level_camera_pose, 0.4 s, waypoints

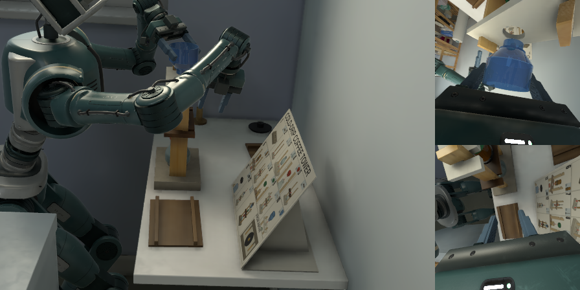R 21 576 1485, -22 92 32, 98 19 11, 45. L -63 500 1691, 62 53 -58, 68 0 73, 84. Base. Camera 890, 3 42 91, 100 -6 0
R505644621478592532598519511045 L484625673562553442568500573084 B500500500

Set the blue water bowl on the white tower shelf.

L483626672561553441570500571080
